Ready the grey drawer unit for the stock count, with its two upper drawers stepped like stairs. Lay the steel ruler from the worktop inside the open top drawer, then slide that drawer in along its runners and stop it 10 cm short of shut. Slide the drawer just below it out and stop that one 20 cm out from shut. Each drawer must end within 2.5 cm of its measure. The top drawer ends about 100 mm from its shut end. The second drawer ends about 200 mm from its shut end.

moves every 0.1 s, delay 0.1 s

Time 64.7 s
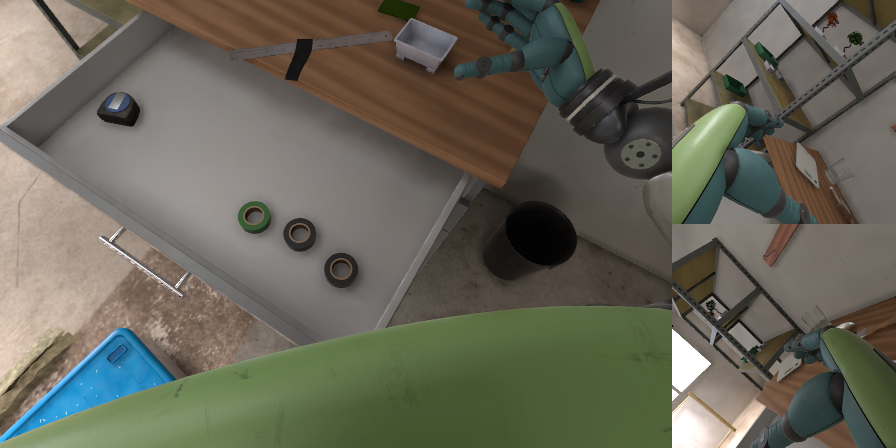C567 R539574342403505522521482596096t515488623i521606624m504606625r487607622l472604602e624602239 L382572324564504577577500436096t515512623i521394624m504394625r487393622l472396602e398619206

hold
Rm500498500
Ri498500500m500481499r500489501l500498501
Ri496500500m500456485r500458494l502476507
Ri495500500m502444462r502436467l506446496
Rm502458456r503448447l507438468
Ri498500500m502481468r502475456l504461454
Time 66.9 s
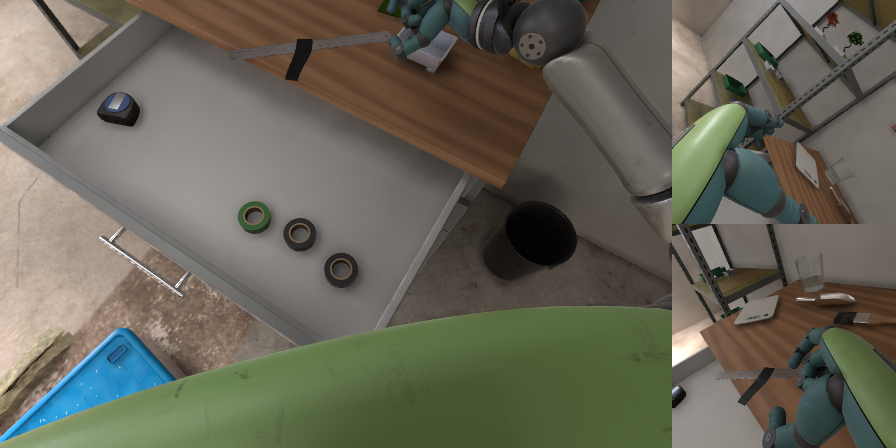C567 R517601374423563503495489599025t516518608i517574607m506544574r490540566l478539559e611602289 L382572324564504577577500436096t515512623i521394624m504394625r487393622l472396602e399619206

R477523532497496482500t501508497i501493498m500500498r500500498l501500499
R476524532497496482500t500496500i499506502m500500502r500500501l500500501
R475526534497497483500t500496500i499505501l500500501
R474528535497497485500
R475530534498498489500
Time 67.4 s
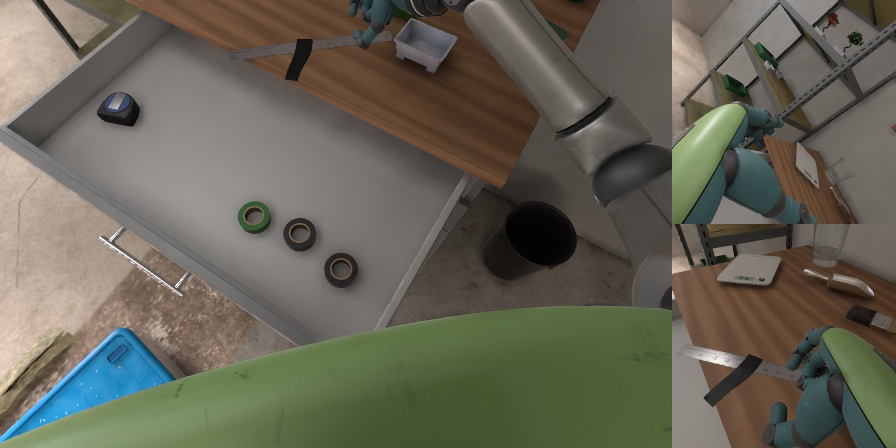C567 R506614390445583494486497599025t516519606i516575608m506544574r490540566l479539559e595600307 L382572324564504577577500436096t515512623i521394624m504394625r487393622l472396602e399619206

R477530532499499493500
R482526526500499496500
R487521519
R493512511501501500500
R497505505
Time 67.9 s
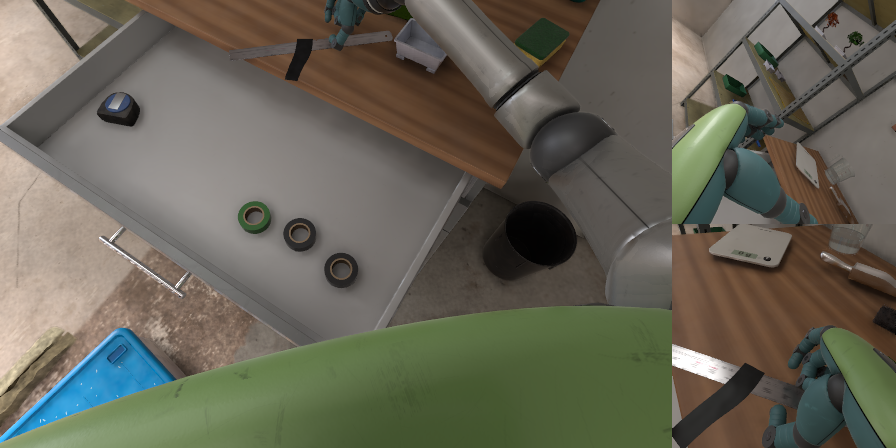C567 R496628404454588491483501598027t516518606i516576608m506544575r490540566l479539560e576598317 L382572324564504577577500436096t515512623i521394624m504394625r487393622l472396602e398619206

hold
hold
hold
R500503500
R500507501499499500500
R500510501499498500500
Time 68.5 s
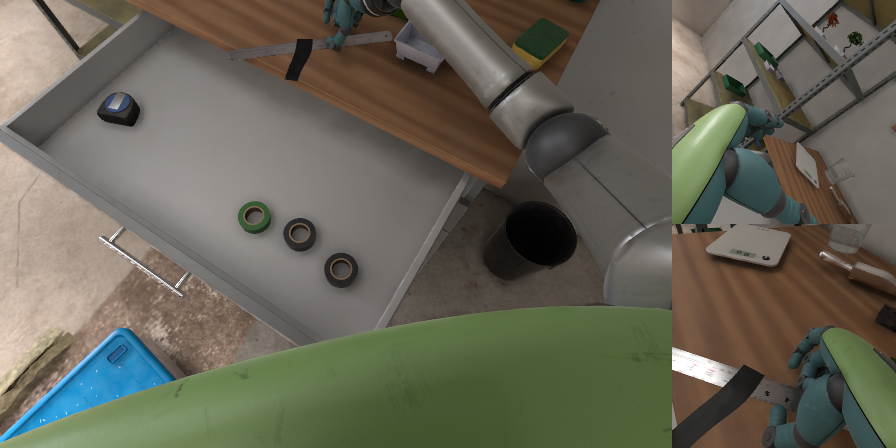C566 R495629405454588492483500599027t516518606i516576608m506544575r490540566l479539560e575598317 L382572324564504577577500436096t515512623i521394624m504394625r487393622l472396602e398619206

R500511501
R500512500
R500510500
R500506500
R500504500
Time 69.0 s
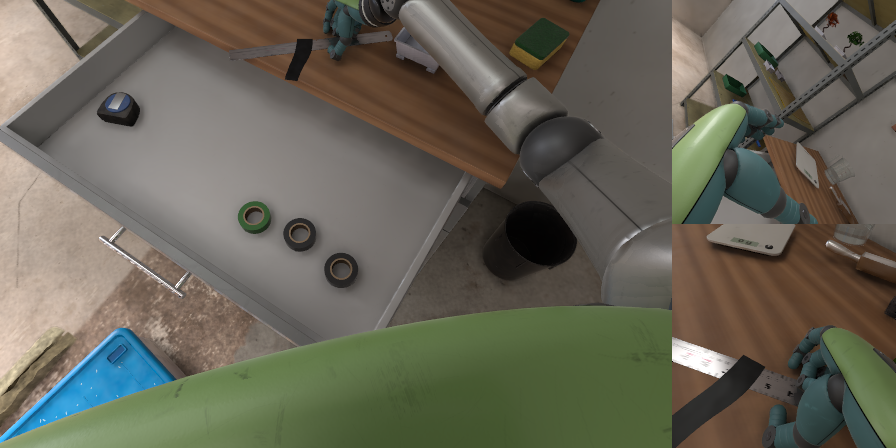C567 R495635405454588491482501598027t516518606i516576608m506544575r490540566l479539560e573600317 L382572324564504577577500436096t515512623i521394624m504394625r487393622l472396602e398619206

R500504500
R500506499
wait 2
Rt500503500i500497500
Rt500504500i500495500
hold
Rt500504500i501496501
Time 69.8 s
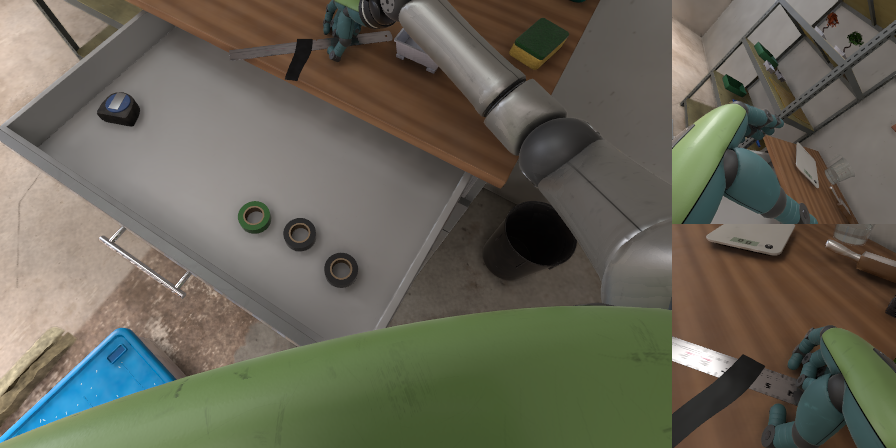C566 R495635405454588491482500598024t517519606i517573607m506544575r490540566l479539560e573600317 L382572324564504577577500436096t515512623i521394624m504394625r487393622l472396602e398619206

R500505500i500496501
Ri500496501
Rt498498501i500496501
Ri501495500
hold
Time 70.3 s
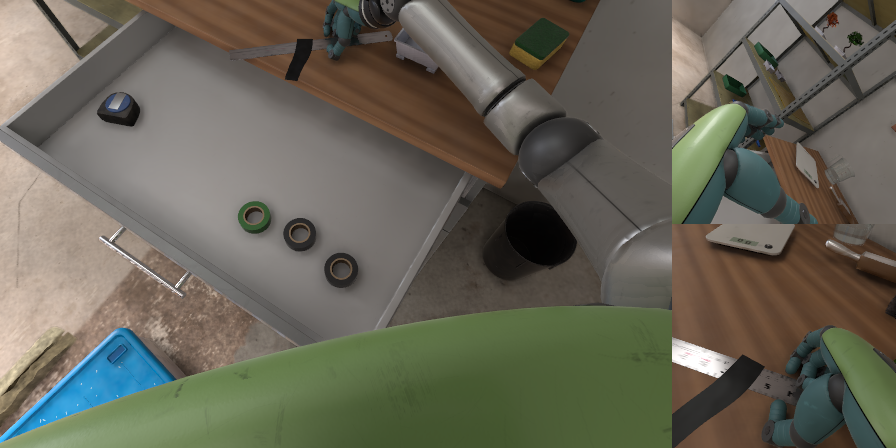C566 R495635405454588491482500598019t518522606i517567608m506544575r490540566l479539560e573600317 L382572324564504577577500436096t515512623i521394624m504394625r487393622l472396602e399619206

Ri501495500
Ri500496501
Ri500496501
R500506498i500495500
Ri500495500
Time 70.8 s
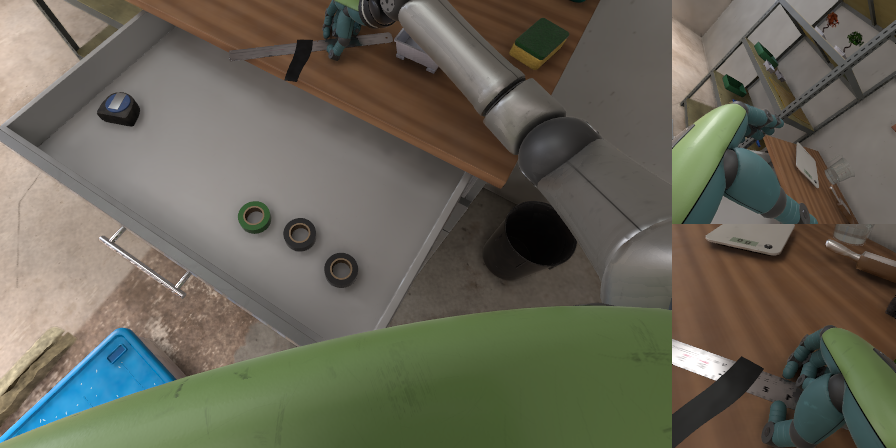C566 R495635406454588491482500598016t517521606i518562608m506544575r490540566l479539560e573600317 L382572324564504577577500436096t515512623i521394624m504394625r487393622l472396602e398619206

Ri500497500
R501506498t499503499i500497498m500500499l500500499
Rt500507499i501494497m500500497r500500497l500500497
Rt500510498i502492495l501500497
Rm500500497r500500497
R500506499t499507497m500500497r500500497l501501498
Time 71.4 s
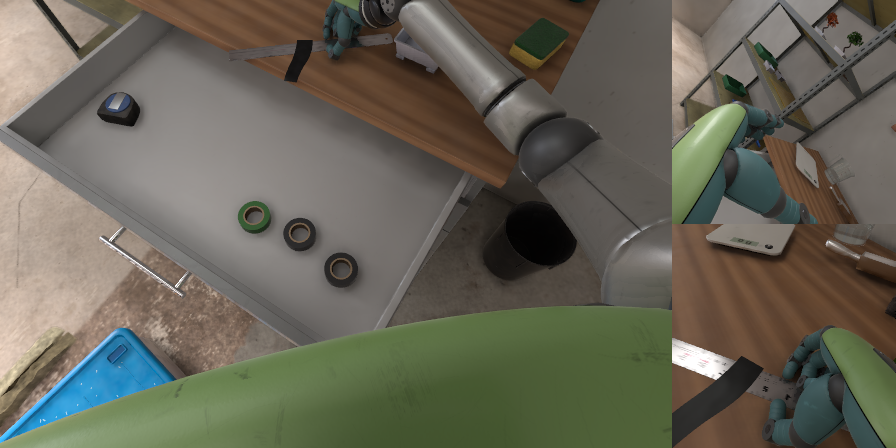C566 R495635405454588491482500598014t518524607i519563609m506544572r490540563l479539557e573600317 L382572324564504577577500436096t515512623i521394624m504394625r487393622l472396602e398619206

Ri501489494m500500497l501501498
hold
Rm500500497r500500497l500500498
R500506501 Lt500497501i500503501m500503500r500503500l500502501
R498503505500498499500 Lt500492501i500508501m500509500r500509500l500506503
R496501509500496499500m500500497r500501498l500501498 Lt500488501i500511501m500512500r500512500l500508504
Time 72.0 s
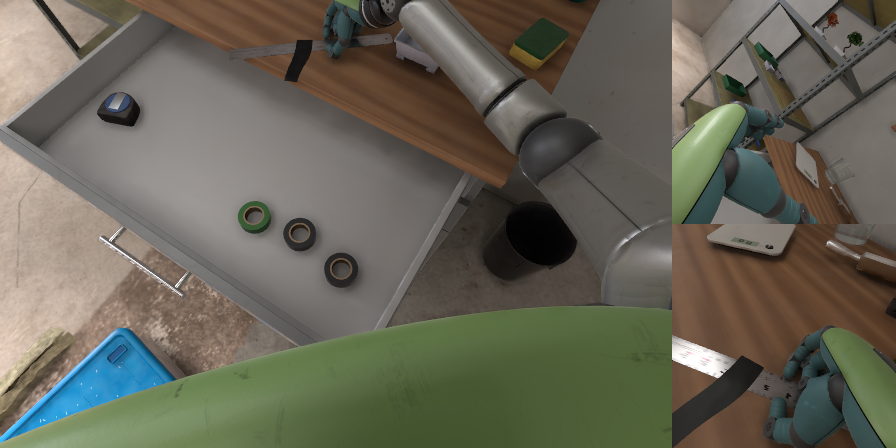C566 R495635406454588491481500598014t518525608i518563609m506544567r490540559l479540553e572599317 L382572324564504577577500436096t515511623i521396625m504395625r487395622l472397603e398619206

R494501512500494500500 Lt500488500i500512500m500512500r500512500
R493501513500493500500 Lt500489500i500511500m500512500r500512500l500504502
R493500514500494500500t497504496i502489495m500501498r500501498l500501499 Lt500488500i500511500m500512500r500512500l501507503
R493500514500494500500t497505496i502488495 Lt500493500i500503500m500502500r500506500l501509503
R494500514500493500500t497503496i502489495r500501499 Lt501480499i500509500m500504500r500505500l501510502
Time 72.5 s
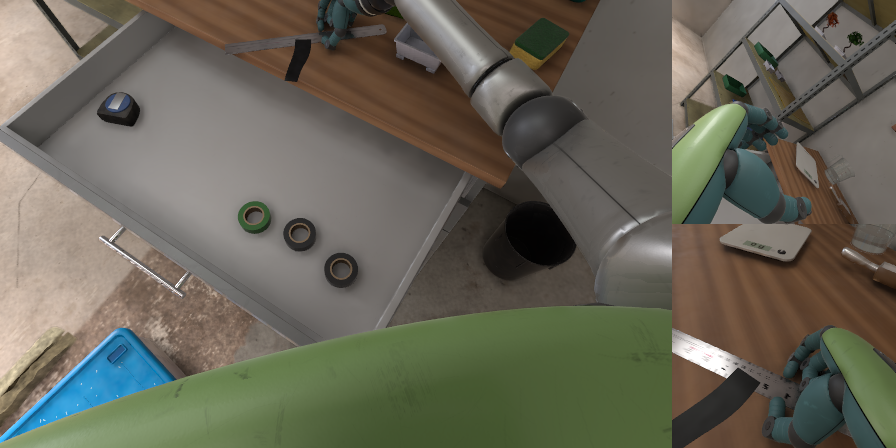C567 R492635412455588485470501595014t519525608i518563609m506544563r490541557l478541551e563593323 L382572324564504577577500436063t515492624i521415626m504415625r488414622l472407608e398619206

R494500514500493500500t497500497i501492497r499502499 Lt500497500i500503500m500503500
R493500514500493500500i501493497 Lt500489499i500507499m500506499
R493498513500494500500r500501500 L500501499499500500500t499507500i500499500m500502500
R494494511501495500500i501494497 L502506497497499498500
R496489508501496499500t500503498i502493496 L504512495494497497500
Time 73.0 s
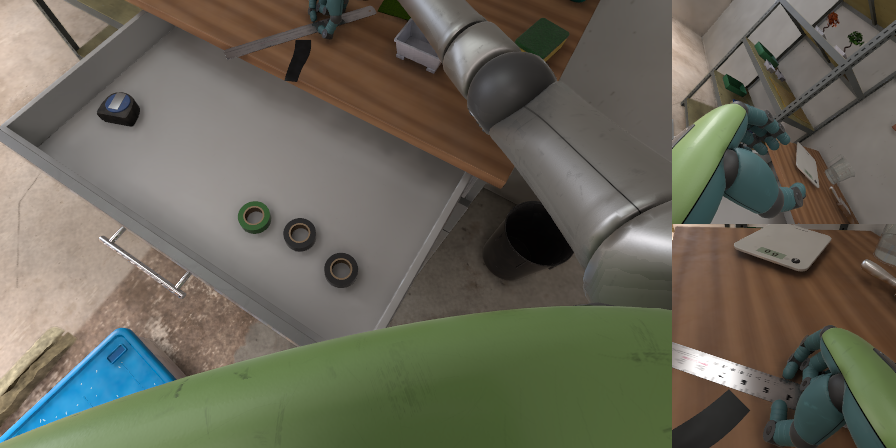C567 R489634418457588480459501591016t516523606i518562608m506545563r490543556l478542551e551584328 L382572324564505577577500436047t515481624i521421625m504419625r488417622l473415609e398619206

R499486504500498499500t500504498i501492496 L505518492490495495500t500503500
R499482501t500502499i501494497 L506523490487494494500
R500478499 L507524490486494493500
R497475495500501500500 L507524490486494493500
R490478484500503500500t500503498i501493497 L507524490485494493500
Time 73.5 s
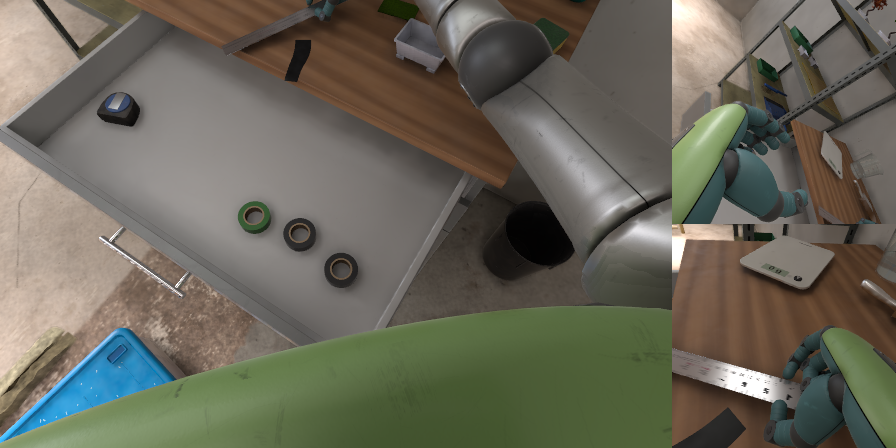C567 R488626420459589479456501590015t516523607i518562608m506545563r490543556l478542551e549578330 L385583319557514581582480445055t515488624i521418626m504418625r488417622l473415609e402620200

R483485472500505500500t500505498i502491496 L507523490485494493500
R477493463500507500500t500506497i502491495 L507522491486494493500
R472497457500508501500t500506497i502489495e521525486 L507522491486494493500
R470499453500509501500t500506496i502489494 L506522491485494493500
R471499453499509501500 L506522491485494493500
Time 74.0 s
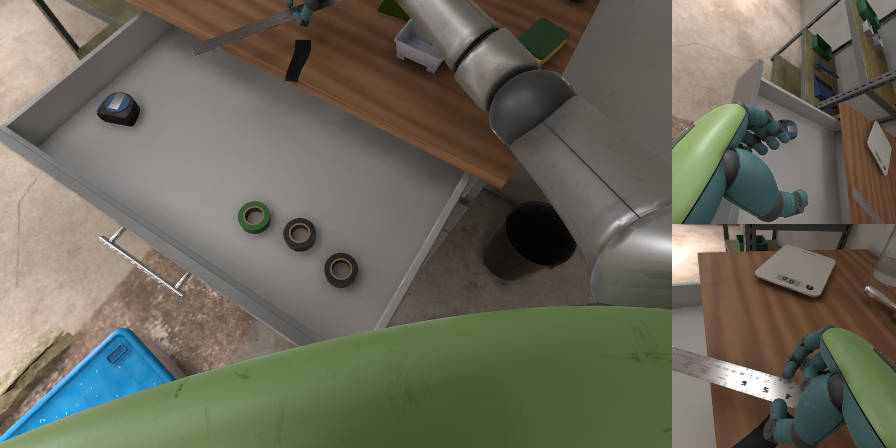C567 R476619402457589485467500595014t517524608i518563609m506545563r490543556l478542551e563593323 L389597313550530581582454467055t515488624i521418626m504418625r488417622l473415609e404620197

R470499454499508501500 L506522491485494493500
R470499454500508500500 L506521491485494493500
R470500454500509500500 L506521492485494493500
R471501455499509501500 L505522492485494493500
R471502455499508501500 L506522492485494493500
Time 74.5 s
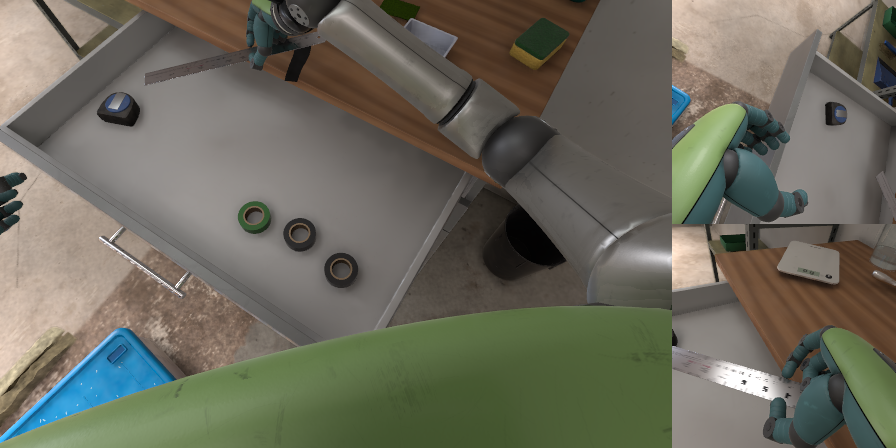C567 R460619376454589493484500599014t518525608i519563609m506545563r490543556l478542551e558604316 L392610308545546576577437492055t515488624i521418626m504418625r488417622l473415609e402619199

R472507456499508500500 L506522491485494493500
R479523467500506499500e486515485 L505521491485494493500e493497506
R487540479500504500500e494516484 L506522492485494493500e493498508
R495550491e501516483 L506523492485494493500e495499508
R499553497t498504496i501490494 L506523492485494492500e491495506
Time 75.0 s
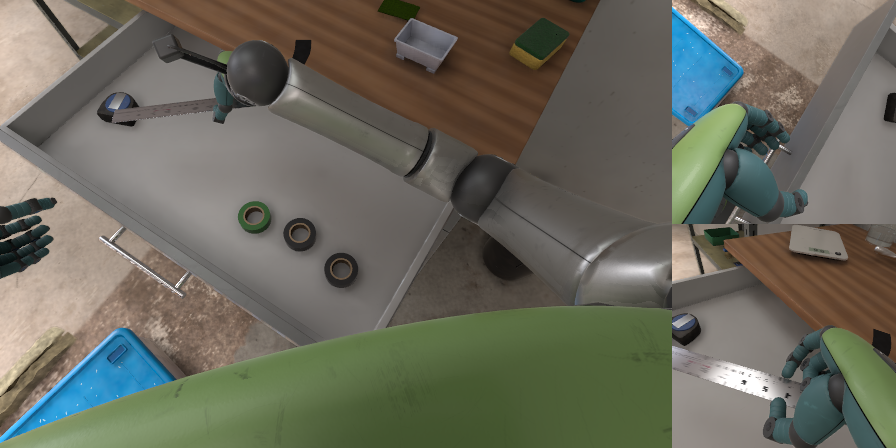C567 R449631358453588498496500600014t518525608i519563609m506545563r490543556l478542551e552613307 L395623303544560567567429520055t515488624i521418626m504418625r488417622l473415609e399619203

R501553499t499503497i501491495 L506523492485494492500e485490503
R501550500i501490494 L506523492486494493500e483488502
R500543500t499505496i502488493 L506524491486494493500e482486501
R500535499 L506525490485494493500e480484502
R500526499i502488494 L506525491485494493500e482486504
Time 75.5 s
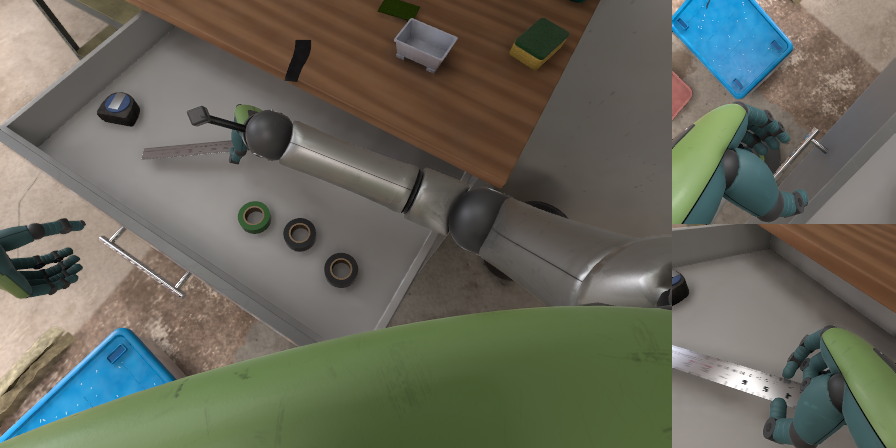C567 R449656358453588498496500600014t518524607i518563609m506545563r490543556l478542551e553618301 L399635298546569556554429545055t515488624i521418626m504418625r488417622l473415609e392614204

R501519500t498502497i501491495 L505523492487494494500e487490505
R501514501t498501497i501492496 L504517493491496495500e495496504
R501513500t498500498i501493497 L503512495493497496500e500501504
R500508500 L502506498
R500502500
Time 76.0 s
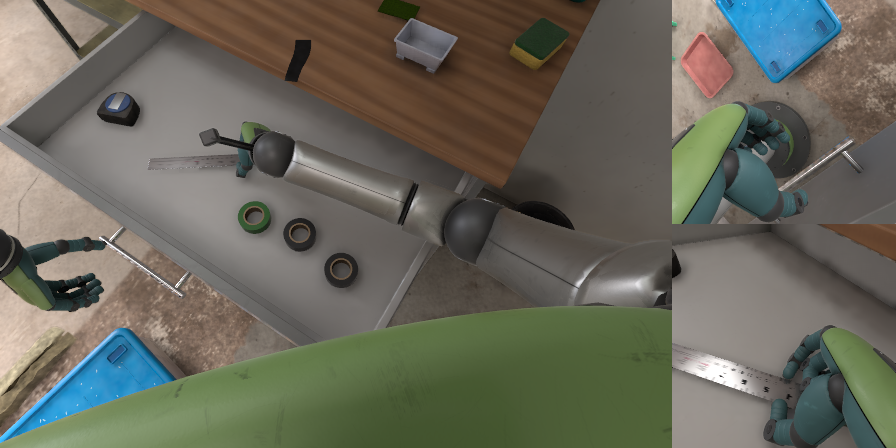C566 R449667358453588498496500600015t517523607i518562609m506545563r490543556l478542551e551619298 L401646294549575545541435564055t515488624i521418626m504418625r488417622l473415609e387610206

R500499500500500499500i501494497m500500501
L500500500
hold
hold
R500502500
R500504500
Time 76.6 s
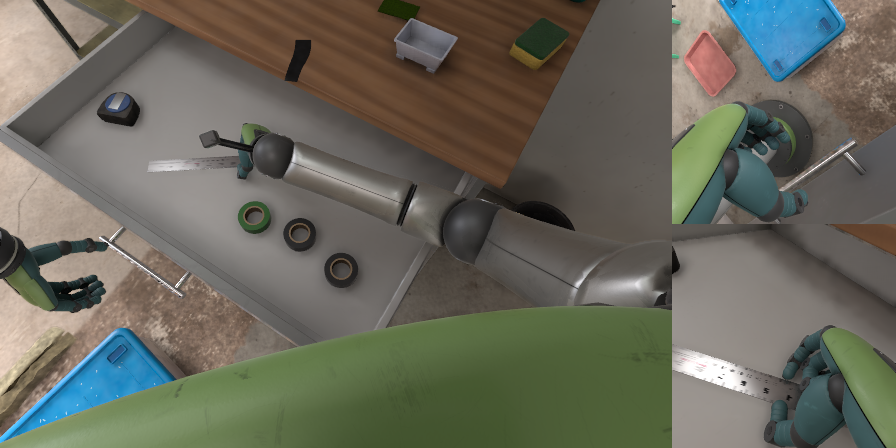C567 R449668358454589498496500600016t516523607i518562609m506545564r490543556l478542551e551619298 L401647294549575544541435564055t515488624i521418626m504418625r488417622l473415609e387610206

hold
Rt500503499
Rt501504498i502493496m500500499
Rt501505498i502492496
Rt501506497i502490495
R500503500t500506497
Rt500505499i501491496 L500501501t500497500i500503500m500503500r500503500l500503500
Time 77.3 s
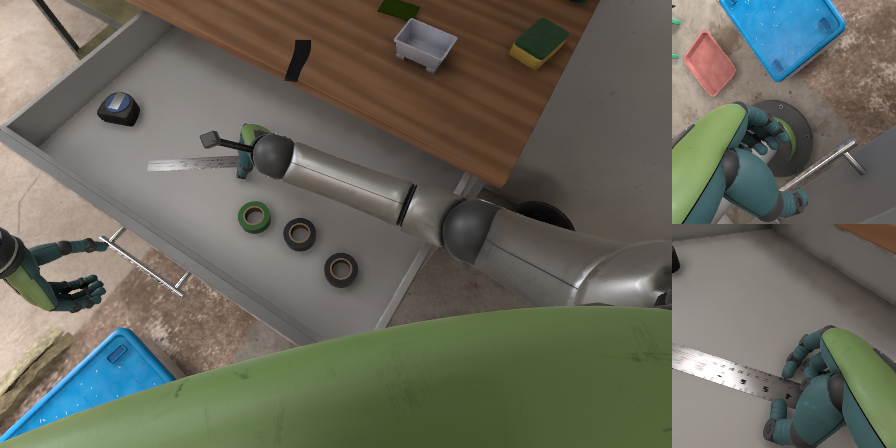C566 R449668358454589498496500600015t517524607i519563609m506545563r490543556l478542551e551620298 L401647294549575544541435564055t515488624i521418626m504418625r488417622l473415609e387610206

R500502500t500501499i500497498 L503505503t500495500i500505500m500505500r500505500l500505500
R500501500t500499500i500500499 L507510506t500495500m500505500r500505500
R500501500t500497500i500501500 L510514508t500496500i500505500m500505500r500505500l499505500
R501498500t500496500i500502500 L512517509t500496500i500506500m500505500r500505500l500505500
R501492500t500496500i500503500 L512517509t500496500i500506500m500505500r500505500l500505500
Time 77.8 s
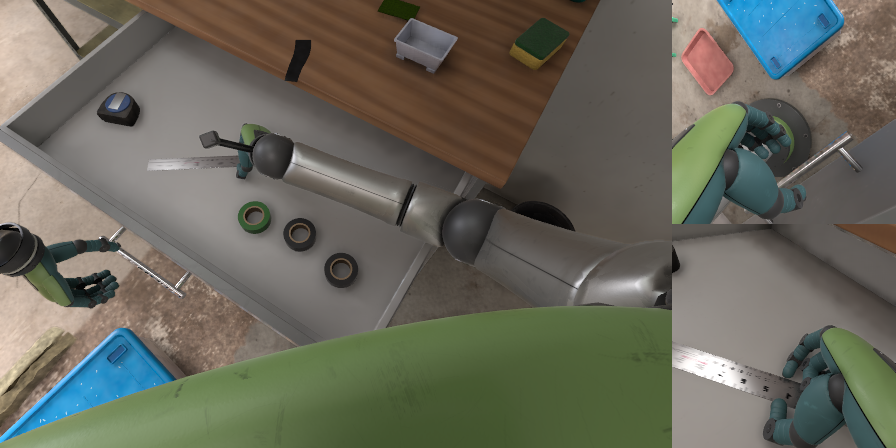C567 R449668358454589498496500600016t517523607i519563609m506545563r490543556l478542551e551620298 L405652296549575544541436564044t515483624i521424626m504424625r488424622l472422609e389612208

R500485500500500501500t499494499i499510499m500499504r500499502l500499501 L510515509t500496500i500506500m500505500r500505500l500505500
R499475500500500502500t498490506i498514499m500498507r500500504l500499503 L508512507t500496500i500506500m500505500r500505500l500505500
R500467500500500502500t498487512i497517507m500498508r500499504l500499503 L506508505t500496500i500506500m500505500r500505500l500505500
R501459500500500503500t499486516i498517516m500500506r500498506l501498506e508493510 L504504502t500496500i500506500m500505500r500505500l500505500
R501452501500500504500t502490511m500501504r500498505e508491512 Lt500496500i500506500m500505500r500505500l500505500
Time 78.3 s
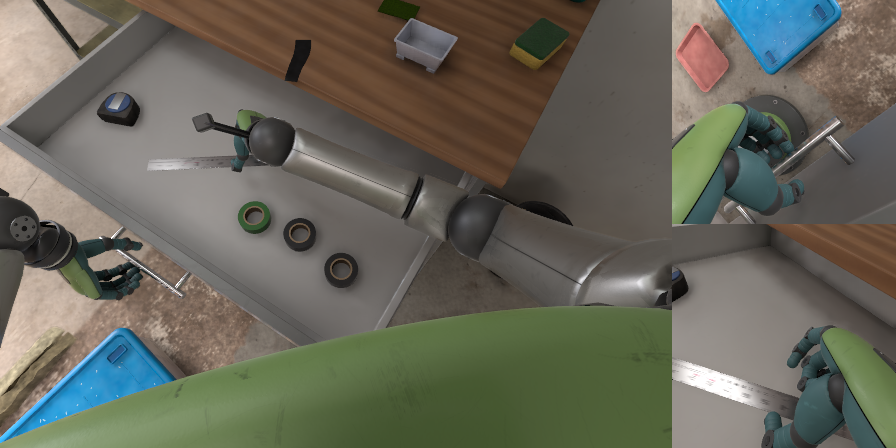C567 R449655358451587498496500600037t516510616i516581613m506543570r490542560l478541554e553619299 L410658300549575544541435564030t515477624i521434626m504432625r488431622l473430609e393616212

R501448500500500505500t502496505i500505507m500501503r499500503l500500503e507491512 Lt500496500i500506500m500505500r500505500l500505500
R503448497500500505500t500501501r500500502l500500502 Lt500496500i500506500m500505500r500505500l500505500
R510450491499500505500t498502500r500500502 Lt500496500i500506500m500505500r500505500l500505500
R516455484499499505500 Lt500495500i500506500m500505500r500505500l500505500
R524462476500499505500 Lt500495500i500502499m500505500r500505500l500505500
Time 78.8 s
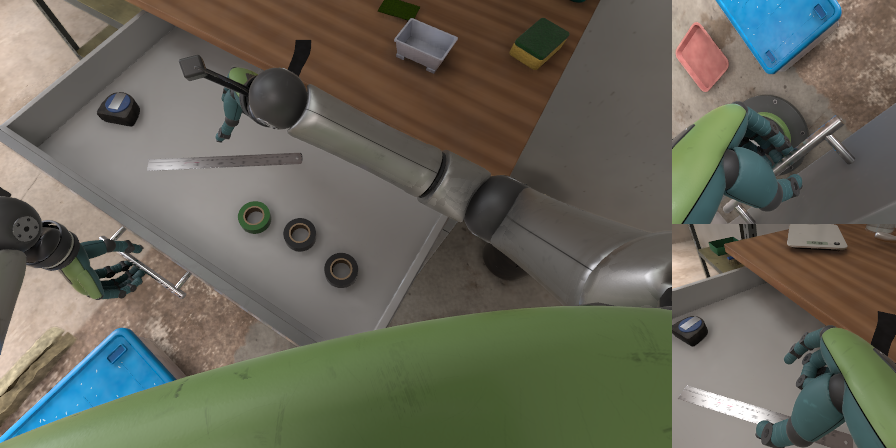C567 R453627355444583498496500600047t516505624i515589624m506544574r490541565l478539559e558615305 L410658300549575544541436564016t515472624i521441626m504439626r488439622l472437609e393616212

R529470470500500504500e529502493 Lt500495500m500501500r500501500l500505500
R531475467500500504500e532502491 Lt500495500i500500499l500505500
R532477467499500505500 Lt500495500m500499499l500505500
R531479468499500504500 Lt500495500l500504500
R528481470500499503500 Lt500495500
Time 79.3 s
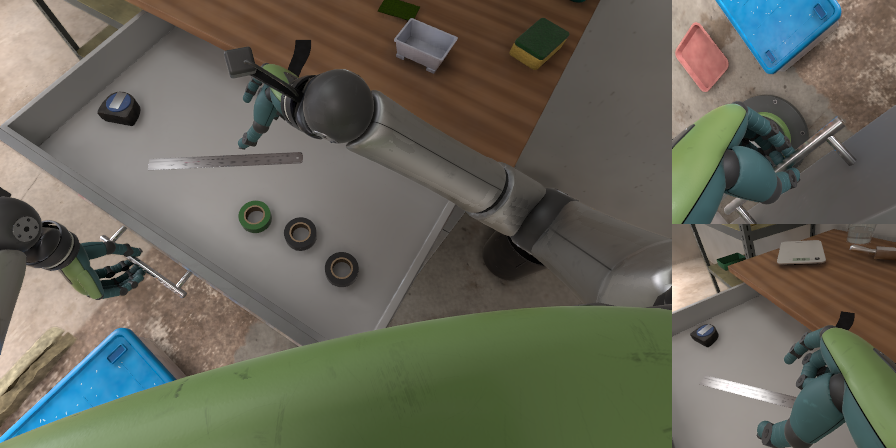C566 R469611339437577498496500600047t515504624i515589624m506544574r490541566l478539559e573616300 L410658300549575544541435564009t515464625i521442626m504440626r488440622l472445609e393616212

R522485477500499503500 Lt500493498i500505499m500503499r500502499l500499500
R516490484499500502500 Lt502479491i499513495m500507497r500504499
R508496492499500501500 Lt504467482i499520491m500511495r501506498
L499500500t505464479i498521490m501511495
Lm501512495r501507497l501501500
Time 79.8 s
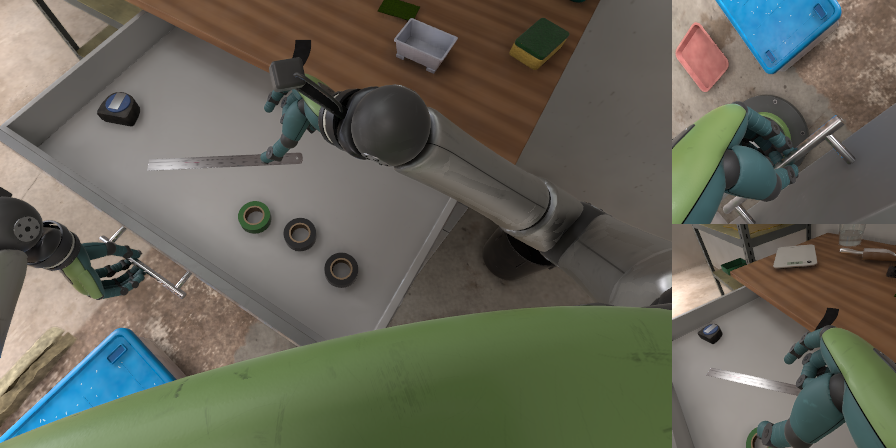C567 R478605329434575497496500600047t515504624i515589624m506544574r490541566l478539559e583617295 L410659300549575544541436564000t516458622i525446625m504442624r488440622l472445609e393616212

R499500500 Lt504469482r501509496
Lt503473485i493518491r501510496l502504499
hold
L501496503
L504496507i495520491l504504498
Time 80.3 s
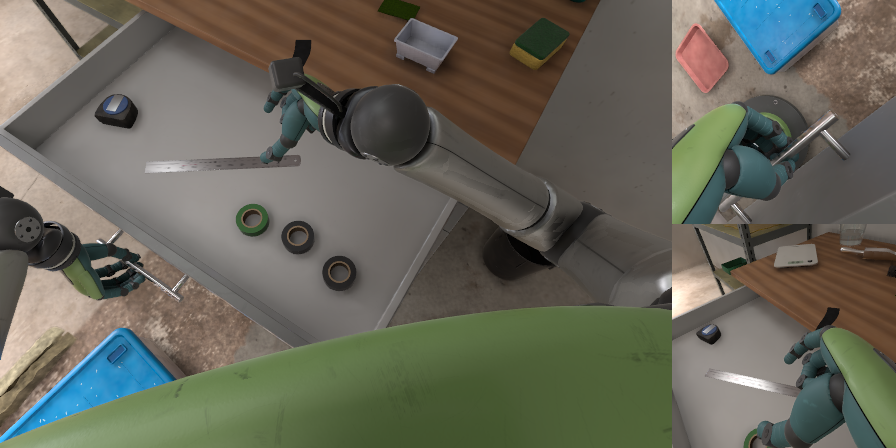C567 R478605329434575497496500600047t515504624i515589624m506544574r490541566l478539559e582617296 L410659300550575543542436564000t515454621i523446624m505444624r488439622l471444610e393616212

L508496514
L513496520
L516496527t505474486i496521490m500509496r501511495l505503499
L520496532
L522496536
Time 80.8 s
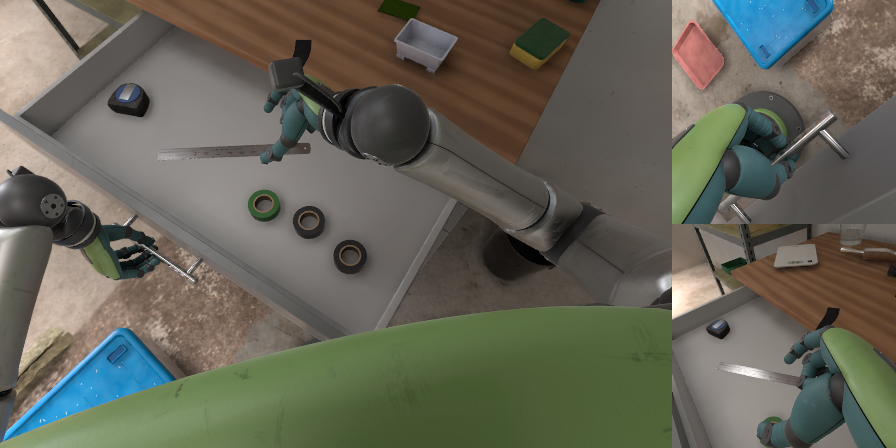C567 R478605329434575497496500600047t515504624i515589624m506544574r490541566l478539559e582617296 L417659312550575543542435564000t515454621i522446625m504445624r488439622l470444609e398620224

L523496537t505473485l506503499
L523496537
L523496537e515500540
L523496537t506474486l506502498
L522495536
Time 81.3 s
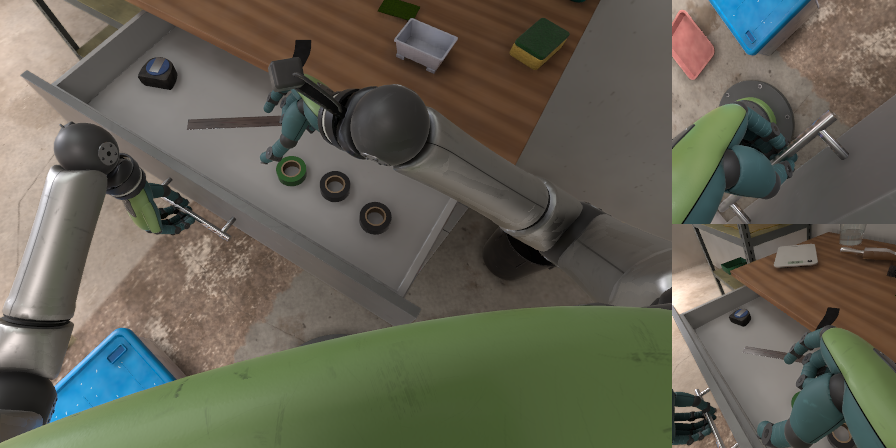C567 R478605329434575497496500600047t515504624i515589624m506544574r490541566l478539559e582616296 L430660332550575543542436564000t515454621i521446625m504445624r488439622l472443609e407621246

L522495536
L522495536t505470482r500506498l499498500
L522495536
L522495536
L522495536t506472483m501509495r501508497l500501500
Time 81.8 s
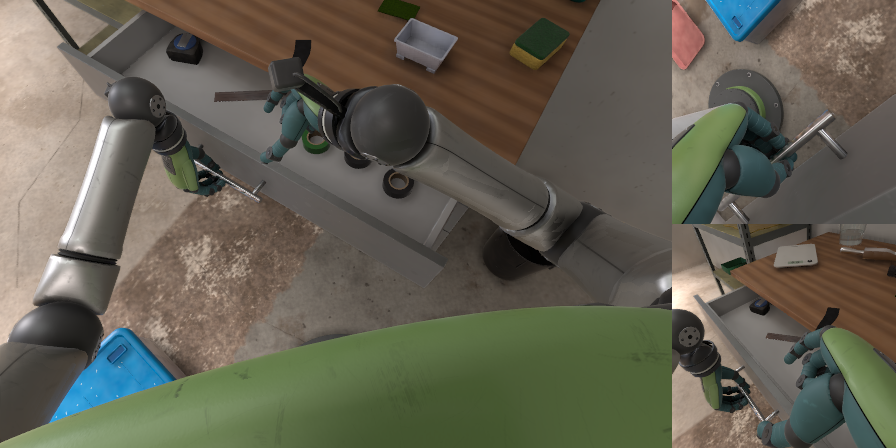C567 R478605329434575497496500600047t515504624i515589624m506544574r490541566l478539559e582616295 L441660350549575544541435564000t514452621i521445625m504445624r487439622l473441609e416619261

L522495535
L519495531
L515495525l501502500
L511495518
L507495512
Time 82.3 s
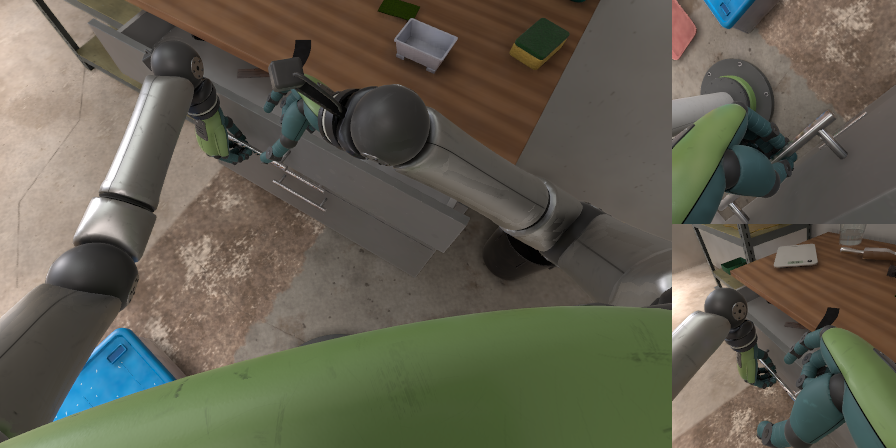C567 R478605329434575497496501600047t515504624i515589624m506544574r490541566l478539559e582616295 L452660368549575544541435564000t515452621i521445625m505446624r488439622l473441609e428610280

L503495507
hold
L499495500
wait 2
L498494499t503485493i499511496m500505498r500504499l500501500
Lt500501500i500501500m500501500r500501500l500501500
Li500499500m500499500r500499500l500499500
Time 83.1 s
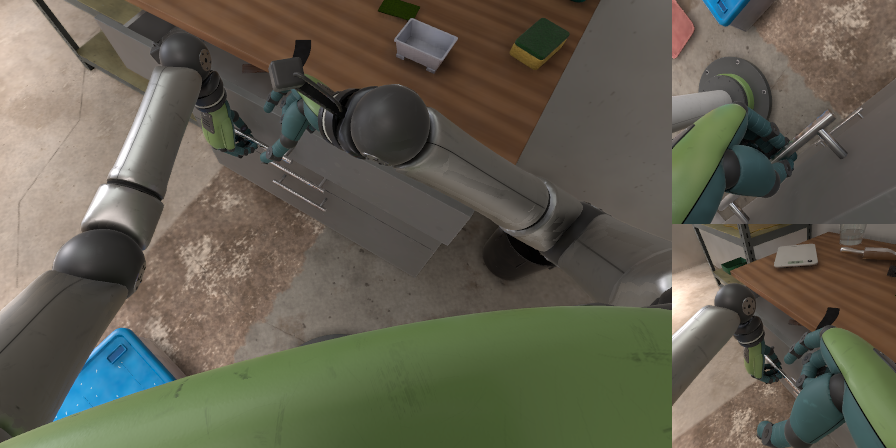C567 R478605329434575497496501600047t515504624i515589624m506544574r490541566l478539559e582616295 L454659370549575544541435564000t515453621i521444625m505445625r488438623l473440609e430609282

Lt500502500m500499499r500499499l500498500
L498496498t500502500i500501499m500499499r500499499l500497500
Lt500503500i500502499m500500498r500500499l500497500
L499497498t500512501i499496498m500494498r501495499l500492500
L498496497t500519502i499490498m500489498r501491498l500490500
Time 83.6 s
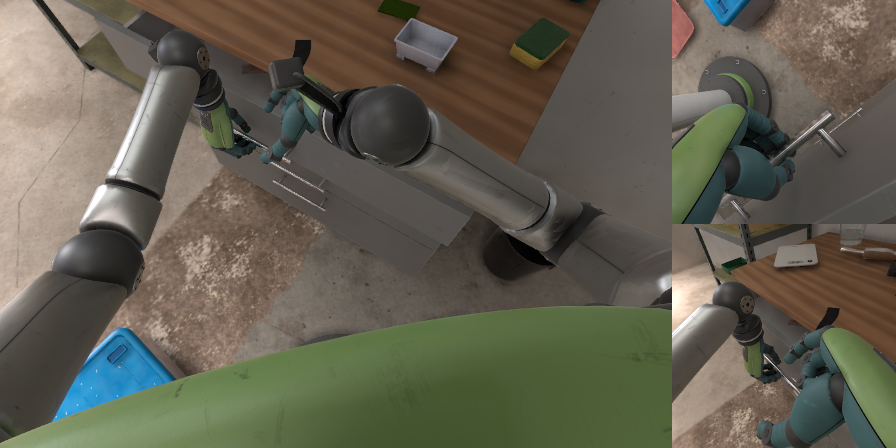C567 R478605329434575497496501600047t515504624i515589624m506544574r490541566l478539559e582616295 L453658370549575545541435564006t514458622i522436626m505437626r487431623l473436609e429609282

L494491492t500521503i499485498m500487498r501491498l500489500e490502495
L491486485501499500500t500516502i499487498m499487498r500490498l500491500e484507487
L489489477504498498500i499491499r500496500l500495500
L488496470508497496500i500501501m499500501r499501500
L489506468512495495500i501505501m500505501r499505501
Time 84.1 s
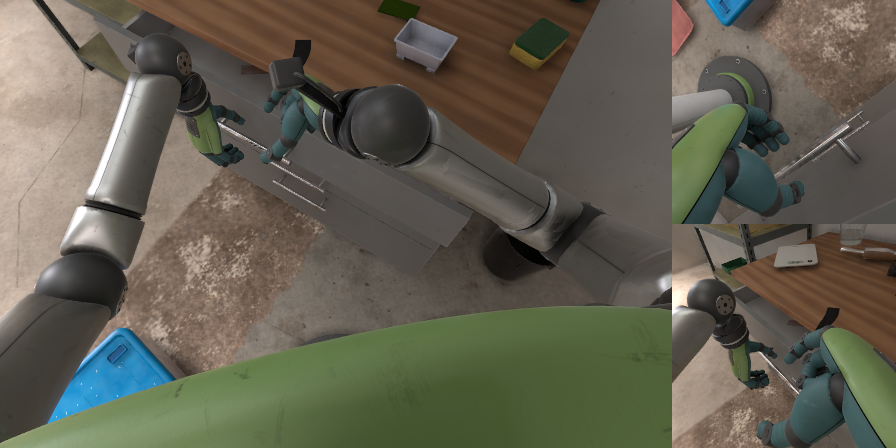C567 R478605329434575497496501600047t515504624i515589624m506544574r490541566l478539559e582617296 L449653363549572549538431562045t514479624i520420624m504420624r488420621l473423609e423613275

L493515471514494494500i501506501
L498525478516493493500
L503531486516493493500
L506536492516494493500
L507538495516494493500e511513463
